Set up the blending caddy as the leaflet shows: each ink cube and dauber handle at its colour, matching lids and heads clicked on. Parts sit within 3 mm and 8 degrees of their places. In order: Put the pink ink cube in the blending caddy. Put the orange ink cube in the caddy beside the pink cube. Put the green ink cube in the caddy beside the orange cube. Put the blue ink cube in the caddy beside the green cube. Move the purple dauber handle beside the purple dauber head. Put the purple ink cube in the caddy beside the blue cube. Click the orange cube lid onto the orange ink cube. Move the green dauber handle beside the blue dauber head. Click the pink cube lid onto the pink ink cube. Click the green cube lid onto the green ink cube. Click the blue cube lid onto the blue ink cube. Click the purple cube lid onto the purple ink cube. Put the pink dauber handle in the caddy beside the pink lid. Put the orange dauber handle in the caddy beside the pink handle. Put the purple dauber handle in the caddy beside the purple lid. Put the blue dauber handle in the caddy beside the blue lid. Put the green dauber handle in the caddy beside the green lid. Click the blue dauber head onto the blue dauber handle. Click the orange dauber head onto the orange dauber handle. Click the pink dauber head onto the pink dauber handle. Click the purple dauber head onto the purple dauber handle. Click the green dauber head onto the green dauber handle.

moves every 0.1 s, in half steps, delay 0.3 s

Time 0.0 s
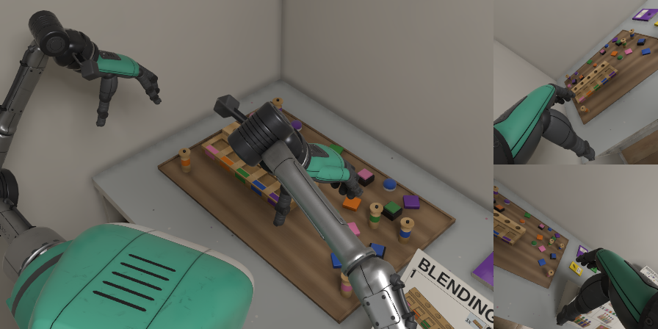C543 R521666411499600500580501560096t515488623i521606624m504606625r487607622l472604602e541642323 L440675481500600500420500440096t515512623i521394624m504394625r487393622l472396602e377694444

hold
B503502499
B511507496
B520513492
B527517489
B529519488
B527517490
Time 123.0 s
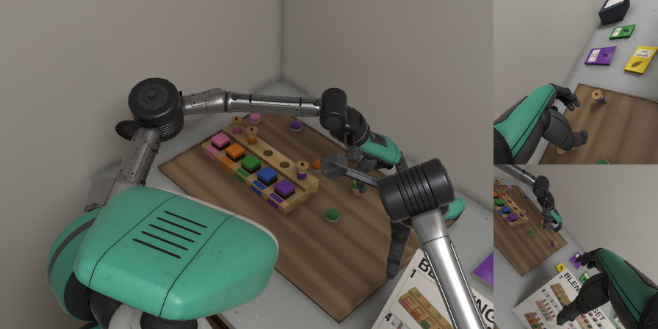C543 R553662388500600499551501586096t515488623i521606624m504606625r487607622l472604602e561660299 L568722467499600499400499493047t515484624i524422625m506422625r490460566l478461560e460673476

L521512486
hold
hold
hold
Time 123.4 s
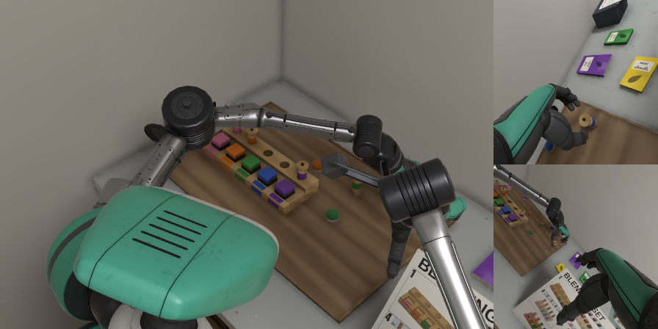C543 R553662388500600499551501586096t515488623i521606624m504606625r487607622l472604602e561660299 L578728459499600500400499493047t515484624i524422625m506422625r490460566l478461560e471674471

L496520499t500498501i500502501m500503500
L496542499500498500500t500492501i500508501m500509500
L496552499t500488500i500512500m500512500e499514504
L498546501t500488500i500513500m500512500e504508501
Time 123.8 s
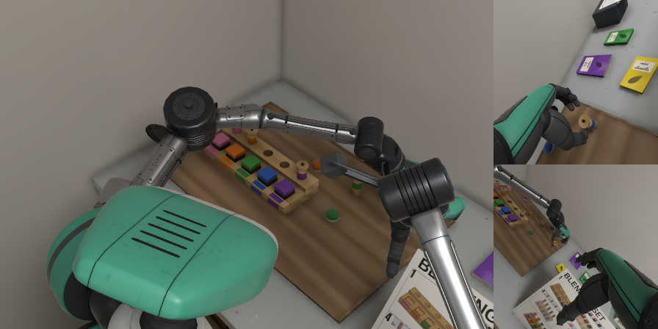C543 R553662388500600499551501586096t515488623i521606624m504606625r487607622l472604602e561660299 L578729459499600500400499493046t515484624i524422625m506423625r490460566l478461560e471675472

L500534500t500495499i500504499m500502499
L499518498t502483495i499509498m500508497r500500498l501500498
L500508500t500497500i500503500m500503500r500500501l501500500
L500502500t501493498i499505499m500504499r500500499
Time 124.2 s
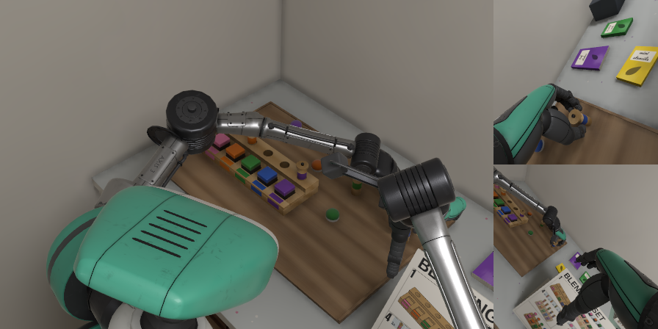C543 R553662388500600499551501586096t515488623i521606624m504606625r487607622l472604602e561660299 L578739459499600500400499492021t515472625i524435626m506435625r490460566l478461560e471677472

Lt502478491i498511496m499511495r500500498l500500498
Lt504465483i497516493m499516492
Lt503470487i498514495m499514494r500500497
L500496500t503472488i498515495m500515494r500500497l501499498
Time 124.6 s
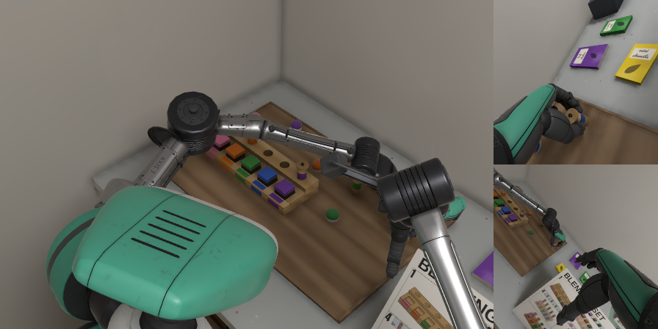C543 R553662388500600499551501586096t515488623i521606624m504606625r487607622l472604602e561660299 L578740459499600500400499492014t516467623i523439625m506437624r490460565l479461559e471677472

L500486500t502474489i498514495m500514494l501499498
L497470503t502478491i498512496m500513495r500500497l501499498
L487444511t501481493i498510497m500510496l500500498
L471424521t501485494i498508497m500509496r500499497l500500498
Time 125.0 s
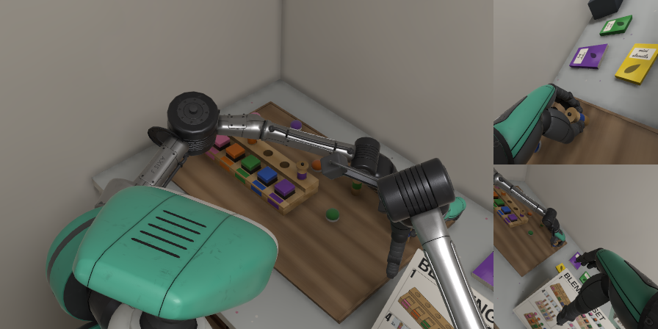C543 R553662388500600499551501586096t515488623i521606624m504606625r487607622l472604602e561660299 L578739459499600500400499492013t516466623i524439625m506437625r490460561l479460555e471677472

L447414541t500487496i499507498m500508497l500500498e442472515
L424418561t500489497i499506498m500507497r500499498l500499498e425476521
L411438573
L405458577r499499499l500499499
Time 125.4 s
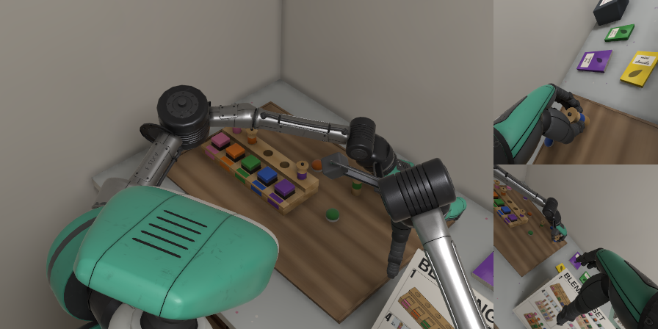C543 R553662388500600500551501586096t515488623i521606624m504606625r487607622l472604602e561660299 L572725464500600500400500492014t516467623i524439625m506437625r490459558l479459553e464673474

L403484578499502503500i499505498l500499499
L403494580t500489496r500499499e414522514
L403500580499500504500r500499499e420520508
L403500578t500487496e420524503
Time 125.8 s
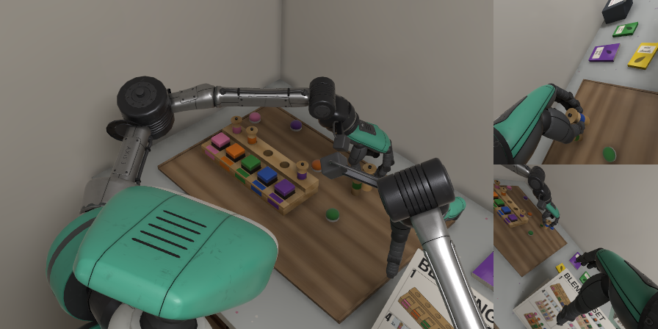C543 R553662388500600499551501586096t515488623i521606624m504606625r487607622l472604602e561660299 L553715480500600500400500492014t515467624i524439625m506437625r490458557l478458552e445674480

L403502578t501484495i498507498m499508497e428530501
L406502576t501481493i498508497m499510496r500499500e437526497
L414508569
L429514558501502502500i499509497
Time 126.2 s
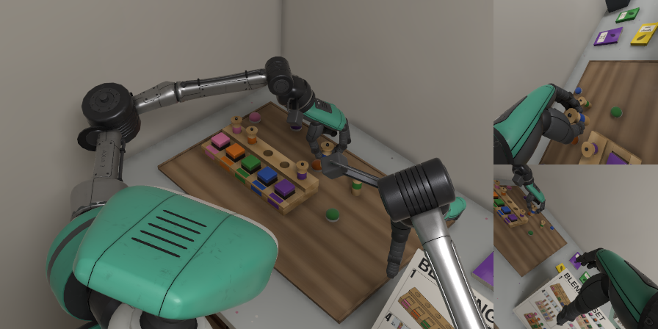C543 R553662388500600500551501586096t515488623i521606624m504606625r487607622l472604602e561660299 L533715496498600500400498492014t515467623i524439625m506437625r490458556l478458551e428679481

L454526538m500511496
L477532519
L492536507
L498536501
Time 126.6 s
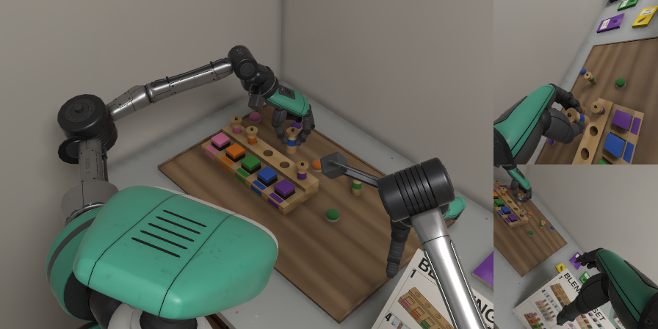C543 R553662388500600499551501586096t515488623i521606624m504606625r487607622l472604602e561660299 L519719509498600499400498494013t515466623i524439625m505437625r490457556l478458551e418685480

L499528498t501484495i498508498m500510496
L499516498
L500506500t501485495i498507498m500509496
L500502500t501487496i499506498
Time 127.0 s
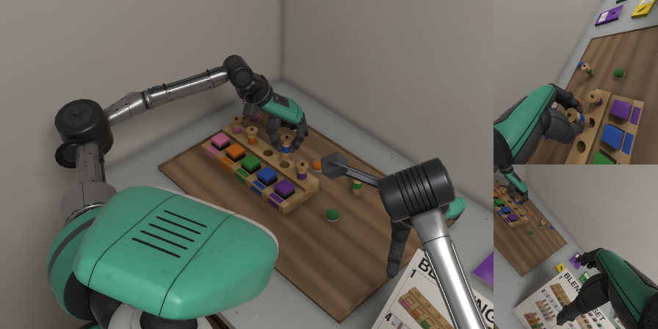C543 R553662388500600499551501586096t515488623i521606624m504606625r487607622l472604602e561660299 L518726509498600499400498494013t515467623i524439625m505437625r490457556l478458551e417687480

Lt500488496i499505498m501507497
Lt500489497
L499500498t500490497i499504499
L497506499501498496500t500489497
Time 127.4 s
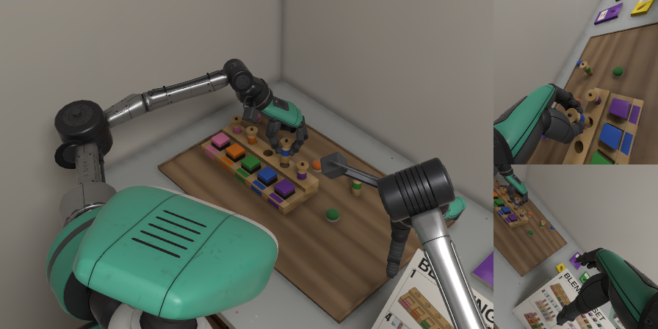C543 R553662388500600499551501586096t515488623i521606624m504606625r487607622l472604602e561660299 L518727509498600499400498494014t515467624i524440625m506438625r490457556l478458551e417687480

L495514498500498494500
L495524498501500496500
L497528499
L498532501
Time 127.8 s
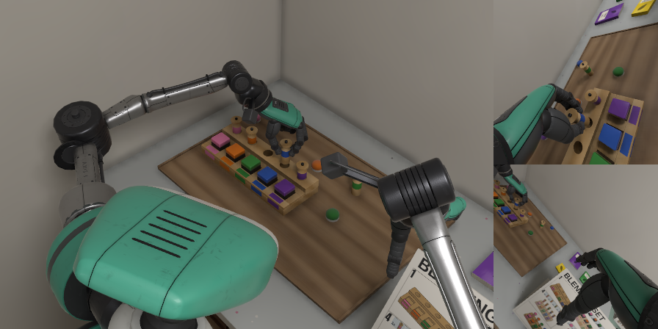C543 R553662388500600499551501586096t515488623i521606624m504606625r487607622l472604602e561660299 L517728509500600499400500493014t515468624i524439625m507438625r490457556l478458551e415688479

L500530500t500490497m499506498
L500518500i499503499
hold
Lt501490497
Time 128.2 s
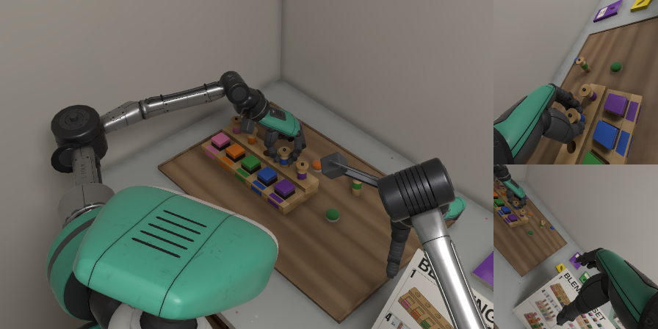C543 R553662388500600499551501586096t515488623i521606624m504606625r487607622l472604602e561660299 L517735509501600500400501493014t515468624i524439625m506438625r490457556l478458551e414690479

Lt501489497i499504499
Lt501492498i499503499m500505498
Lt500497499i500501499m500502499
L500500500t500501500i500499500m500499500
Lt500501500i500499500m500499500
L500498500t500502500i500498500m500498500
L499492498t500502500i500497500m500497500
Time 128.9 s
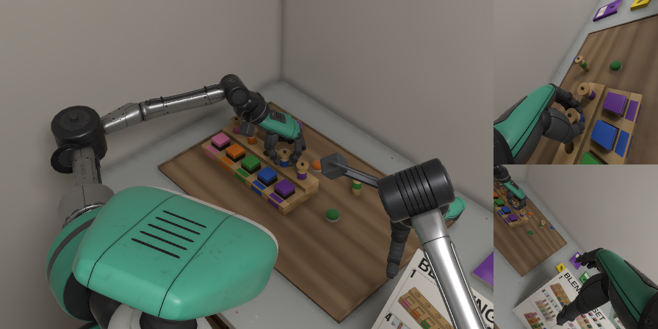C543 R553662388500600499551501586096t515488623i521606624m504606625r487607622l472604602e561660299 L517735509501600500400501493015t515468624i524439625m506437625r490457556l478458551e414690479

L499484498t500506500i500493500m500494500r500501501l500501501
L500474500t500511500i500488500m500489500r500500503l500500503
L500466500t500512500i500488500m500489500r500501504l500501504
L500450500r500501503l501502506
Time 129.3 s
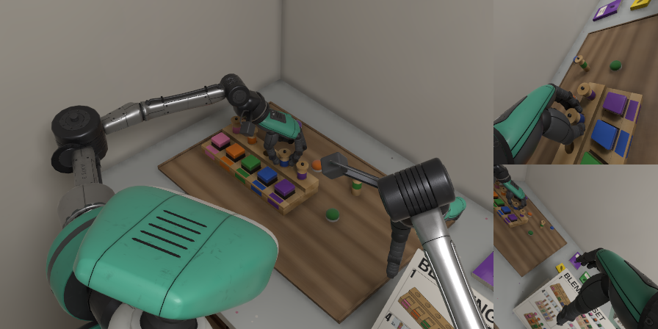C543 R553662388500600499551501586096t515488623i521606624m504606625r487607622l472604602e561660299 L517734509501600500400501493021t515471624i524436625m506434625r490457556l478458551e414690479

L502436499m501497500r500503504e506482500
L511444496r500502504l500501502e515478501
L526462490r500502503l500500502e524480502
L557486481r500500502e546478509
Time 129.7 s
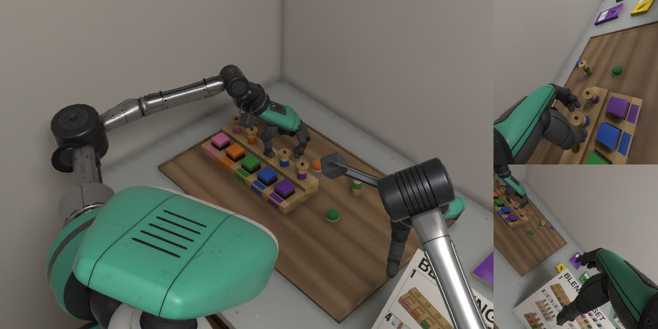C543 R553662388500600499551501586096t515488623i521606624m504606625r487607622l472604602e561660299 L517726509501600500400501493045t515483624i524423625m506423625r490458560l478460556e415688479

L589496474r500500502e570472511
L609506467t500501500l501501501e586468509
L612518462501500502500
L612530462r500499501
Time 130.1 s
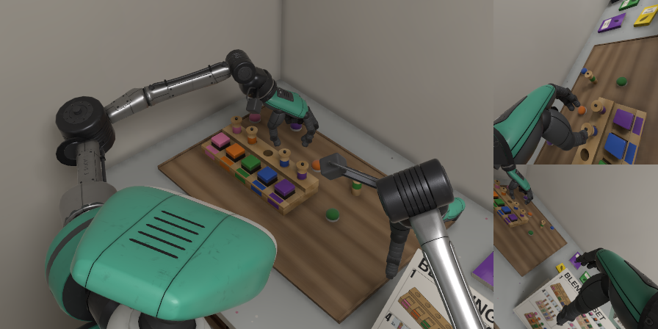C543 R553662388500600499552501586096t515488623i521606624m504606625r487607622l472604602e561660299 L526719506501600500400501493046t515484624i524423625m507422625r490460564l478460559e425682481

L605540466
L580536475
L553524483
L524512491
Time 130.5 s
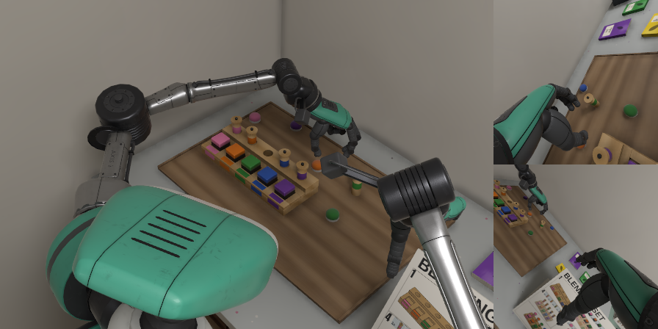C543 R553662388500600499551501586096t515488623i521606624m504606625r487607622l472604602e561660299 L549723499499600499400499493047t515484624i524423625m507422625r490460566l479461560e445679481

hold
L498500501500500500500
hold
hold
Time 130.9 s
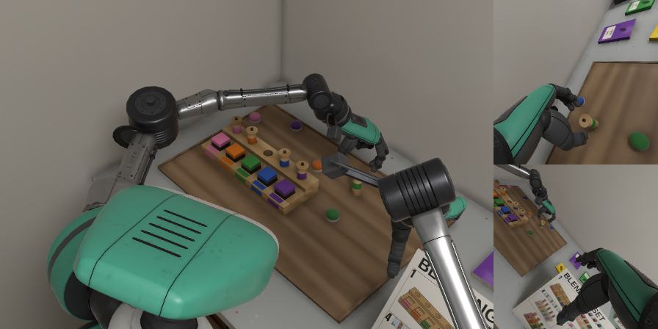C543 R553662388500600499551501586096t515488623i521606624m504606625r487607622l472604602e561660299 L558728495499600500400499493047t515484624i524423625m507422625r490460566l479461560e451680480

L499520498t500497500i500502500m500502500e498502501
L499540496t500492500i500508500m500508500e501506502
L497550497t500488500i500511500m500512500
L497546499t500489500i500511500m500512500
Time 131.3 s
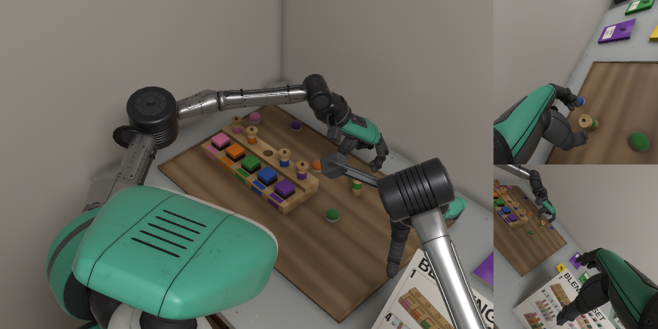C543 R553662388500600499551501586096t515488623i521606624m504606625r487607622l472604602e561660299 L558728495499600500400499493047t515484624i524423625m507422625r490460566l479461560e451680480

L500534500t500490500i500509500m500505500
L500518500t500498500i500504500m500505500
Lt500498500i500503500
Lt501497499m500502499
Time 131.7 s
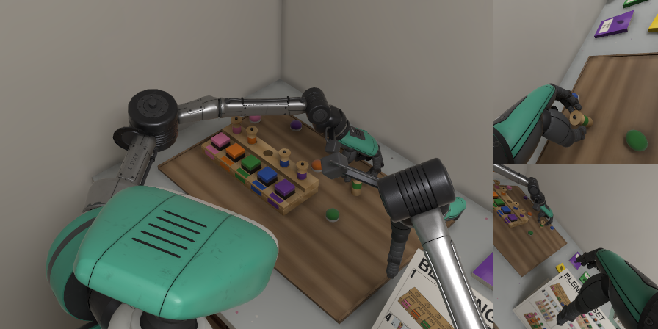C543 R553662388500600499551501586096t515488623i521606624m504606625r487607622l472604602e561660299 L558738495499600499400499493023t515473624i524434625m507435625r490460566l479461560e451683481

Lt502481494i499509497m499507496r500500498l500499498
L500500500t503477492i498511496m499510495r500500497l501500497
Lt502481493i498509496m499509496
L500498500t501482494i498510497m500510496r500500497l501500497
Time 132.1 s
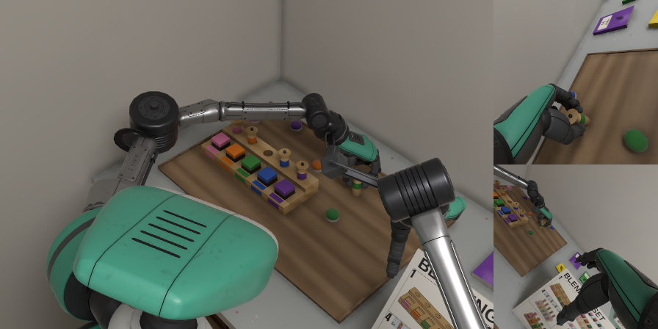C543 R553662388500600499551501586096t515488623i521606624m504606625r487607622l472604602e561660299 L558740495499600499400499493017t515470624i524438625m507437625r490460566l479461560e451683481

L499486498t501484495m500509497r500500497
L497470499i499509498l500500498
L494444502t501485495i499508497r500500497l500500498
L488422507t501487496i499507498m500507497l500500498e488470496
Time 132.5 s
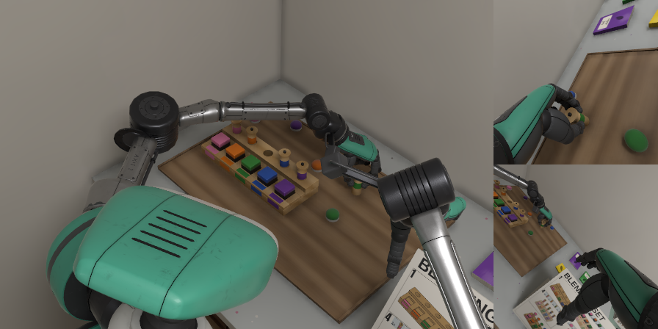C543 R553662388500600499551501586096t515488623i521606624m504606625r487607622l472604602e561660299 L558739495499600499400499493014t515467623i524439625m506438624r490460562l480461556e451683481

L462408518t501489497i498506498m500506498r500500497l500499498
L434406530498500501500t500490497i498505498r499499498l500499498
L409414543
L395428551499500503500t501488496r500499499l500499499
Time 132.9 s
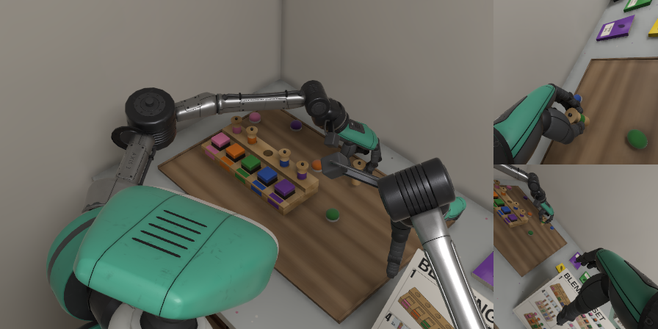C543 R553662388500600499551501586096t515488623i521606624m504606625r487607622l472604602e561660299 L556727496499600500400499493014t515468624i524440625m506438625r491460559l479461554e448678480

L388454555t501487496i499506498r500499499l500499499e425504499
L387482554t501485495i499507498m500507497e425512498
L389516553t501484495i499508498m500508497r500499499l500499499
L393544551499500504500r500499499
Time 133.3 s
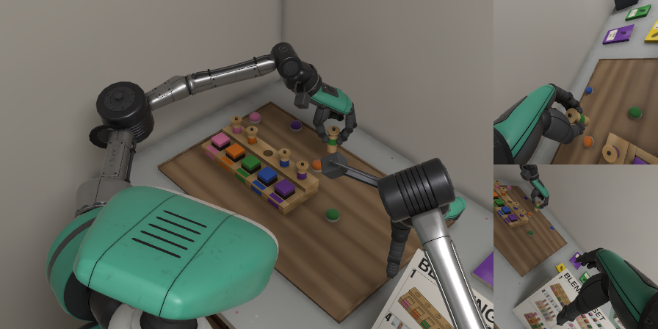C543 R553662388500600499551501586096t515488623i521606624m504606625r487607622l472604602e561660299 L537710505499600499400499493014t515468624i523439625m506438625r490459557l479459552e433678481

L411568543
L436576529t501487496i499506498m499507497r499499499
L465564515t501490497i499505498m499506498
L487540505t500493498i499504498m500505498
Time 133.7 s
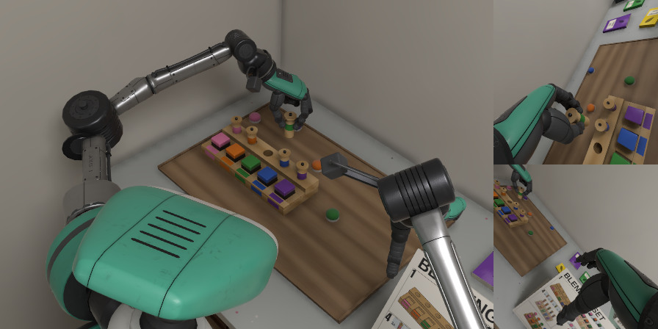C543 R553662388500600499551501586096t515488623i521606624m504606625r487607622l472604602e561660299 L515715517498600499400498493014t515468624i524440625m507438625r490458556l478458551e418685480

L498518501
Lt500492498i499504499
Lt501490497
Lt501489497i499505499
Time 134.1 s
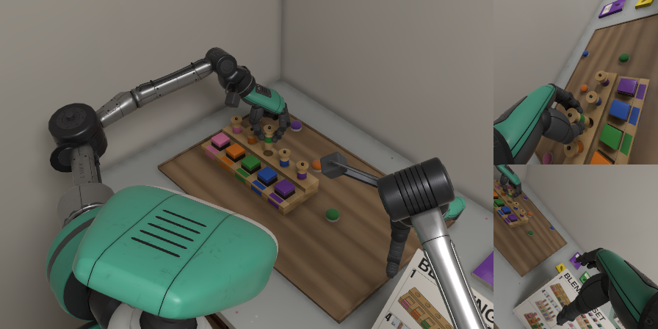C543 R553662388500600499551501586096t515488623i521606624m504606625r487607622l472604602e561660299 L509726520497600499400497493015t514468624i524440625m506438625r490457556l478458551e414689479

hold
hold
hold
hold
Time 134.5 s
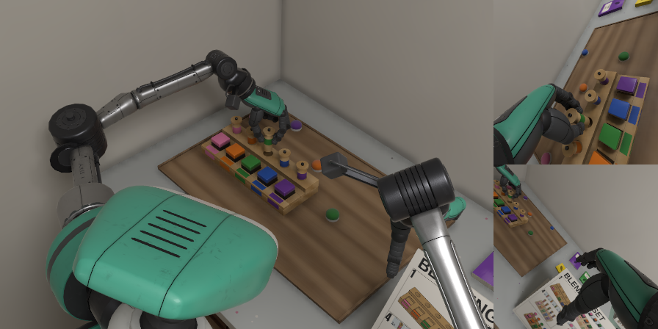C543 R553662388500600499551501586096t515488623i521606624m504606625r487607622l472604602e561660299 L509727520497600499400497493015t514468624i524440625m507438625r490457556l478458551e414689479

Lt501491497i499504498
hold
L500498500
Lt501489497i499505499m499506498
L499502498501500497500t501487496i499506498m499507497
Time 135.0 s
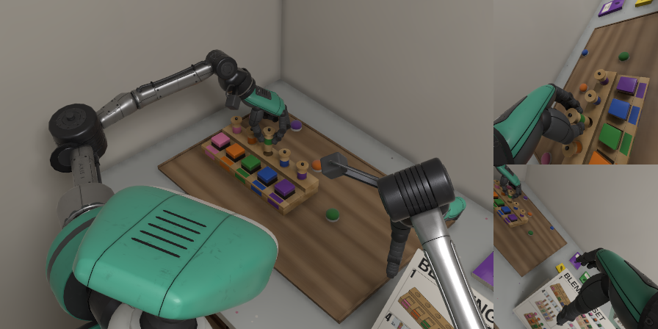C543 R553662388500600499551501586096t515488623i521606624m504606625r487607622l472604602e561660299 L509727520497600499400497493015t515468623i524440625m507438625r490457556l478458551e414689479

L497510497502500493500
L495520498502500493500
L496526499501500496500t501488497
L498530501
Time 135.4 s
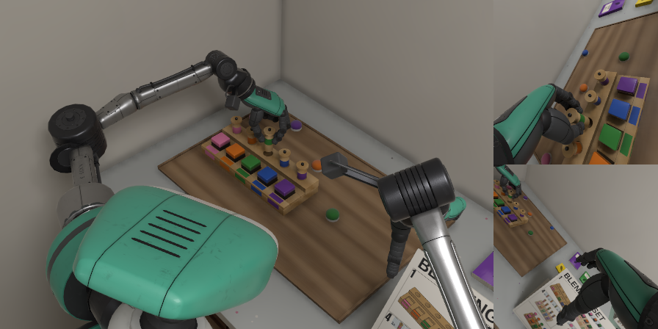C543 R553662388500600499551501586096t515488623i521606624m504606625r487607622l472604602e561660299 L509728519499600500400499493014t515468623i524440625m506438625r490457556l478458551e413689479

L500532500
L500524500
L500512500
hold
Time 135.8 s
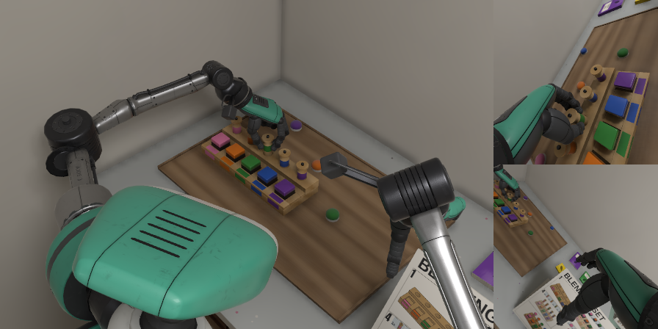C543 R553662388500600499551501586096t515488623i521606624m504606625r487607622l472604602e561660299 L508734520501600500400501493014t515468624i524440624m506438625r490457556l478458551e411691478

Lt501486496
Lt501484495i499507498m500507497
Lt500492498i499503499m500504499
L500500500t500501500i499500500m500501500
L500498500i500499500m500499500
L500498500t500502500i500498500m500498500
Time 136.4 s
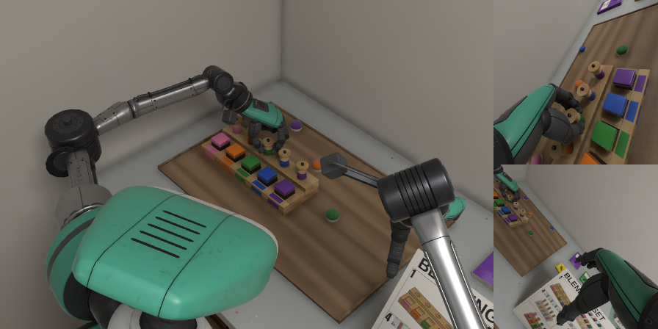C543 R553662388500600499551501586096t515488623i521606624m504606625r487607622l472604602e561660299 L508735519501600500400501493015t514469624i523439625m506438625r490457556l478458551e411691478

L500494500t500502500i500498500m500497500
L500486500t500503500i500497500m500497500
L500478500t500507500i500492500m500493500r500501504l500501503
L499472498i500492500r500501503
L499460498t501505500m500495500r500502507l501502506
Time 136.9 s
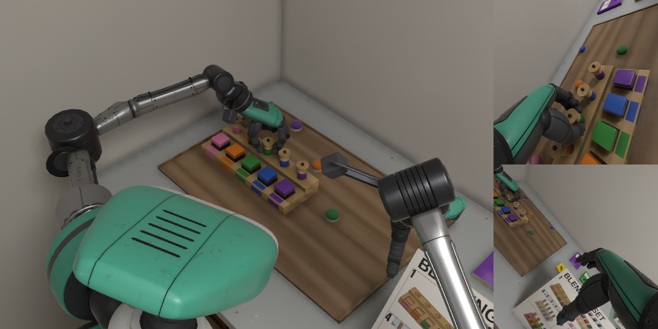C543 R553662388500600499551501586096t515488623i521606624m504606625r487607622l472604602e561660299 L508734520501600500400501493021t514472624i523437625m506435625r490457556l478458551e411691478

L500440500i500497500r500501504l500501503
L512434498l500500503e517480505
L531448491r500500502l500500502e528476507
L558470483e542472510
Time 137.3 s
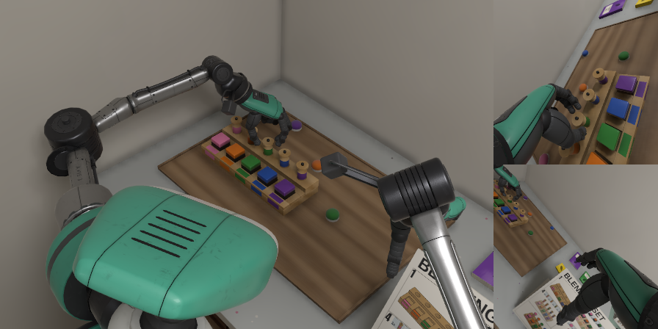C543 R553662388500600499551501586096t515488623i521606624m504606625r487607622l472604602e561660299 L508725520501600500400501493034t515478624i523429625m506428625r490459562l478460556e412690478

Re501504502 L587488477499500498500r500500502e559470515
L609498471r500500502l501500501
L616504468
L620510467501500497500
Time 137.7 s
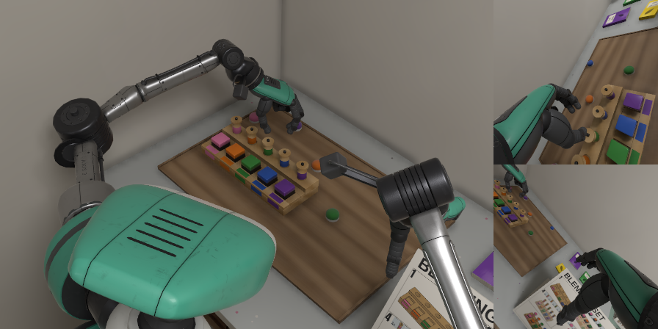C543 R553662388500600500551500586096t515488623i521606624m504606625r487607622l472604602e561660299 L520718516502600499400502493035t515478624i523428625m506428625r490459564l478460558e421684480

L617526466r500500501l500501501
L617542466e600492494
L618556468501500497500
L616560469
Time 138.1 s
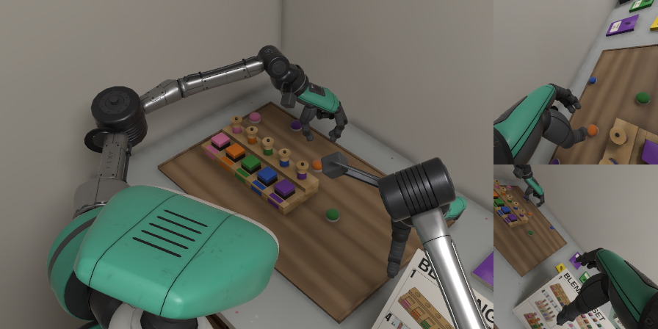C543 R553662388500600499551501586096t515488623i521606624m504606625r487607622l472604602e561660299 L544720509502600499400502493035t515478624i523428625m506428625r490459565l479460559e440680481

L612562470501498496500
L595552474
L566538482
L537520491503500497500
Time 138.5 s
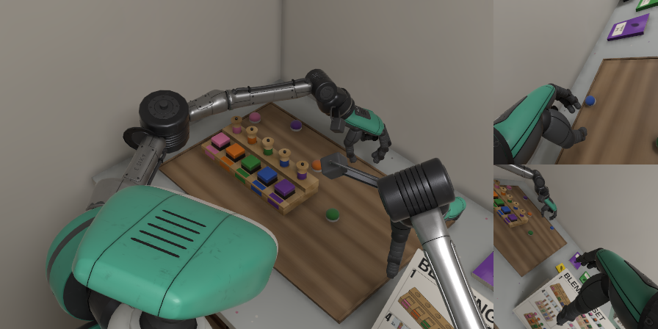C543 R553662388500600499551501586096t515488623i521606624m504606625r487607622l472604602e561660299 L568732502503600499400503493035t515478624i523428625m506428625r490459566l478461559e463683477

hold
hold
hold
L500500500
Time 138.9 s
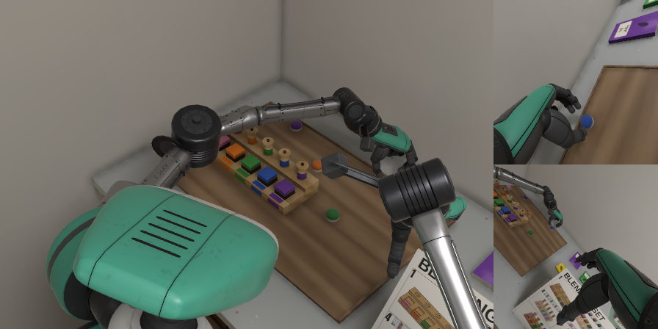C543 R553662388500600499551501586096t515488623i521606624m504606625r487607622l472604602e561660299 L578738500504600500400504493035t515478624i523428625m506428625r490459566l478461559e472687474

hold
L500502500
L499520498t500497500m500501500
L501538497t500500501m501500500
L501538497t500497500m500501500
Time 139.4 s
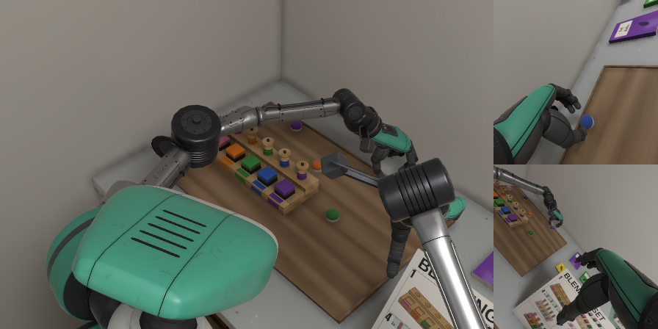C543 R553662388500600499551501586096t515488623i521606624m504606625r487607622l472604602e561660299 L578738500505600500400505493035t515478624i523428625m506428625r490459566l478461559e472687474

L502522499t500501500m500499500e504502499
L500508500t500501500i500500501
hold
hold
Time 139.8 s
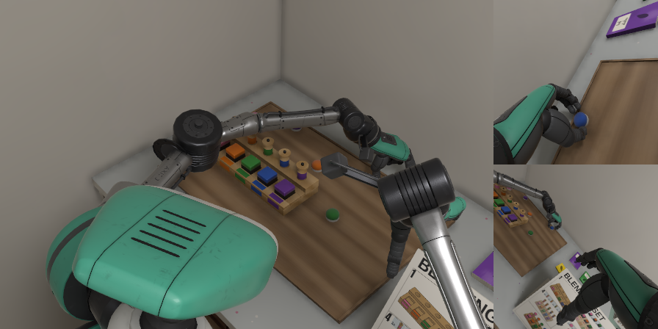C543 R553662388500600499552501586096t515488623i521606624m504606625r487607622l472604602e561660299 L578745499505600500400505493033t515476624i523428625m506429625r490459566l478461559e472689474

hold
Lt500497500i500504500m500502500
L500500500498500501500t500495500i500506500m500504500
Lt500495500i500506500
Lt500496500m500504501
Lt500501500m500504501
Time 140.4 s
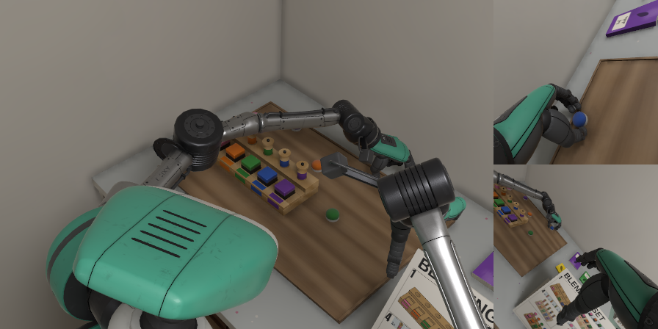C543 R553662388500600499551501586096t515488623i521606624m504606625r487607622l472604602e561660299 L578745499505600500400505493032t515477624i524430626m506429625r490459566l478461559e472689474

L497498499t501493498i500505498m500502499
L494488500t502481495i499511497m500507497r500500497l501499498
L486472503t503473491i498514496m500509496
L464444507t502476492i498513496r500500497l501499497
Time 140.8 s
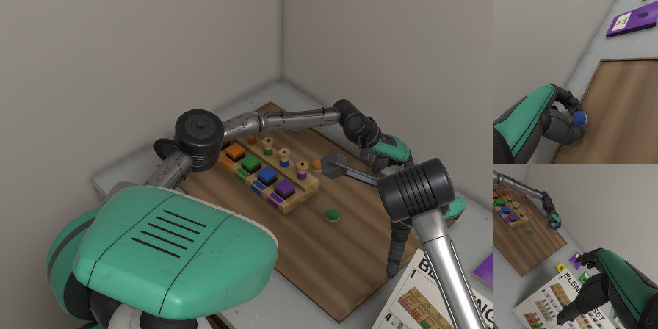C543 R553662388500600499551501586096t515488623i521606624m504606625r487607622l472604602e561660299 L578745499505600499400505493026t515475625i524434626m506433626r490459566l478461559e472689474

L435422509t502478493m500509497r500500497
L407412513t502481494i498512496l500500498
L391418516t503483495i498511497m500507497r500500497l500500498e389464523
L383440519t503486496i498509498m500506498l500500498e387478517
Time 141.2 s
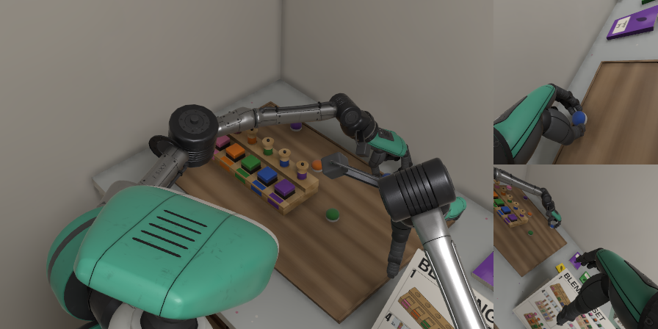C543 R553662388500600499551501586096t515488623i521606624m504606625r487607622l472604602e561660299 L573737500504600499400504493022t515471624i524435626m506433625r490459563l479460557e464684477

L383464517t503487497i499508498m500505498r500499497l500499498e387498511
L383484517t502489497i499508498m500504499l500499498e391512503
L383494517t501490498i499507498r500499497l500499498
L385500518498500501500t501491498m499503499l500499498
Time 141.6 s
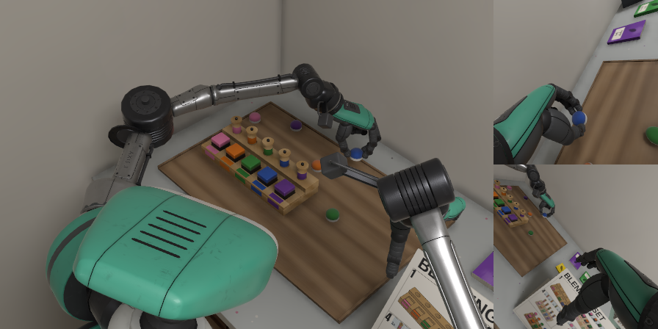C543 R553662388500600499551501586096t515488623i521606624m504606625r487607622l472604602e561660299 L551722504505600500400505492023t515472624i524435626m507433625r490460560l479460554e440680481

L394500517r500499498
L419502512t502491498i499506499
L447500506m500502499r500499499
L475498503
